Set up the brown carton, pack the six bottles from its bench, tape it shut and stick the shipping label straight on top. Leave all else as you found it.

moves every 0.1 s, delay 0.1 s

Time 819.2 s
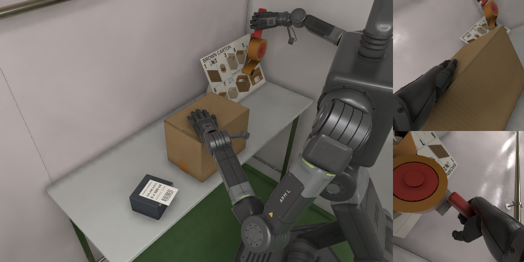C540 R566646628452521585413503451003t508520625i520539582m506536573r492531569l481530577e665643548 L506697479489590543522544413028t551395574i526356596m504346602r482355597l460378585e540682366

hold
Lt501501501r501504504
Li501505506r501505505
R497499499 Lm502510511r501505504
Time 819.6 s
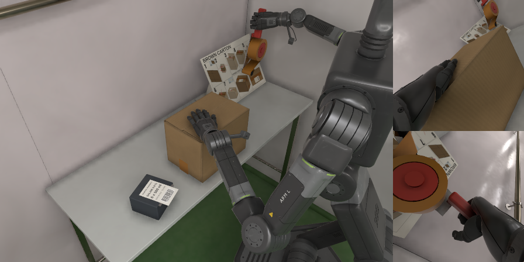C540 R566646628452521585413503451003t508520625i520539582m506536573r492531569l481530577e665643548 L506697479489590543522544413028t551395574i527356596m504346602r482355597l460378585e541682366

hold
hold
R498499500 Lt501501501i500505505m501512511
Lm501513512r500503504
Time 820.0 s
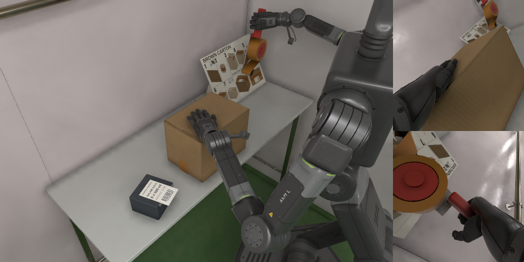C540 R565646628452521585413503451003t508520625i520539582m506536573r492531569l481530577e665643548 L506697479489590543522544413029t551395574i527356597m504346602r483356597l460378585e541682366

Lm501512511
L501514498m501510510r500504505
L501514499t502502501 B500502500
L502514500 B499504500
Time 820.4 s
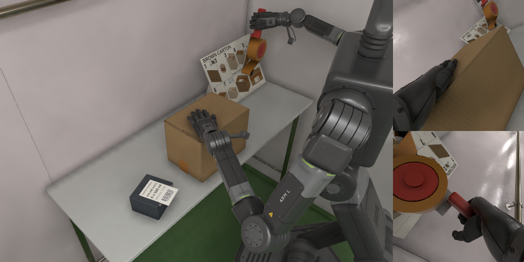C540 R565646628452521585413503451003t508520625i520539582m506536573r492531569l481530577e664643548 L506697479489590543522544413028t551395574i527357597m504347602r483355598l460378585e540682366

L502514502 B499505500
R498498498499500499500 L502514502t502501501 B498505500
L502514504 B498507499
L503514505494500499500 B498508499
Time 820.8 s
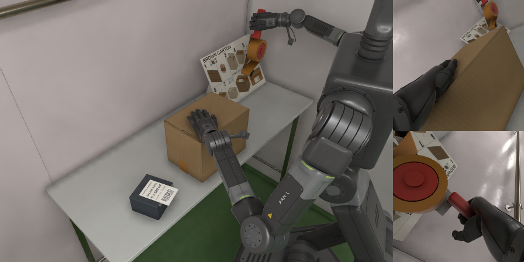C540 R565646625452521585413503451003t508520625i520539582m506536573r492531569l481530577e664643545 L506697479489590543522544413029t551395574i527357597m504347602r483355597l460378585e540683366

L503514506t500500501 B498509499
L503514508t500500501 B497510500
R498499500 L503514509 B497511500
L503514509t499500501 B497512500
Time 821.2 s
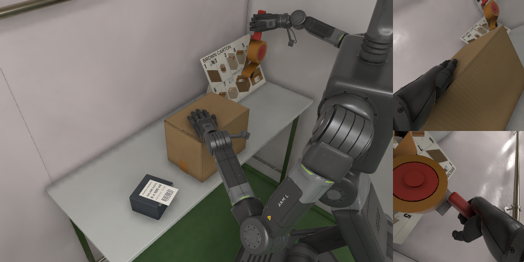C540 R564646621452521585413503451003t508520625i520539582m506536573r492531569l481530577e663643541 L507697479488590543523544413028t551395574i526357597m504347602r482355597l460378585e540684366

L503514510t500501501 B497513499
L503514511t501501501 B497514499
L503514512494500498500m502511510 B496514499
L504514513 B496515499
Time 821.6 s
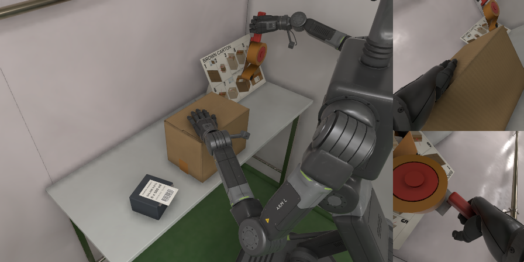C540 R563646616453521585413503451003t508520625i520539582m506536573r492531569l481530577e662643537 L506697479489590543523544413028t551395574i527357597m504347602r482355597l460378585e539685366

L504514513t500501501 B496515499
L504514514 B496516499
L505514515 B496516500
L505514515t499500501m501511511 B496517499
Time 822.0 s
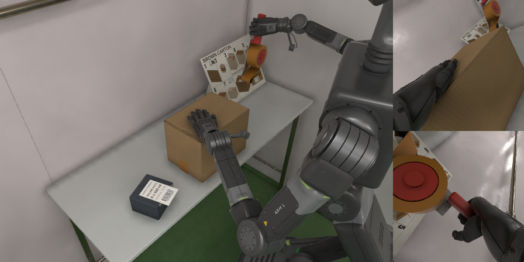C540 R562646609453521586413503451003t508520625i520539582m506536573r492531569l481530577e661643529 L507697479489590543523544413028t551395574i527357597m504347602r482355598l460378585e538685366

L505514515t499500501 B496517499
L504514515 B495517499
L504514515i501504505m502510510 B495517500
L505514515 B496517499
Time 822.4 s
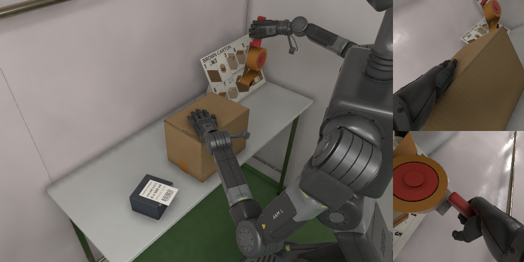C540 R561646601453521586413503451003t508520625i520539582m506536573r492531569l481530577e660643521 L507697479489590543523544413028t550395574i526357597m504347602r482355598l460378585e537685365

L505514515r501504504 B496517499
L504514515i501503504 B496516499
L504514515494500499500i502503504 B496516499
L504514514 B496516499
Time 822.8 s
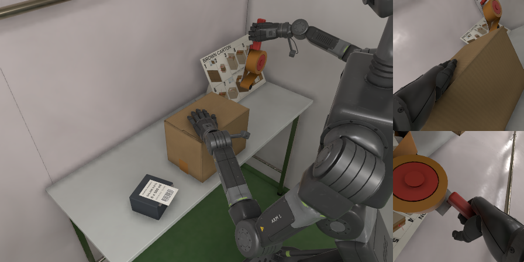C540 R560646595453521586413503452003t508520625i520539582m506536573r492531569l481530577e658643514 L507697480489590543523544413028t550394574i527356597m504347602r482355597l460378585e536685365

L504514514i501504505 B496515499
L504514513i501504504r502504505 B496515500
L504514513 B496514500
L504514512i501503503m503510510r502504504 B496513499
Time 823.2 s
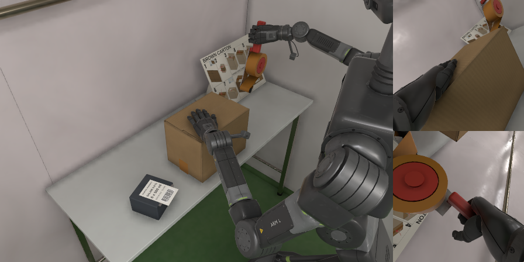C540 R559646588453521586413503452003t508520625i520539582m506536573r492531569l481530577e657643508 L507697480489590543523544414028t550394574i527357597m504347602r482355598l460378585e536684365

L503514510 B497512499
L504514510t501501500i501504503 B497512499
L504514509 B497511500
L503514508i501504504r502504505 B498510500
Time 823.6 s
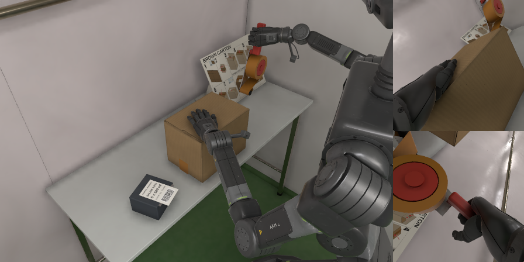C540 R558646583454521586412503452003t508520625i520539582m506536573r492531569l481530577e656643502 L507697480489590543523544414028t549394574i527357596m504347602r482355597l460378585e535683364

L504514507t500500501 B498509500
L503514505i500503504r501504505 B498507499
L502514504t499500501i500505505 B498506499
L502514503i500504505 B499505500
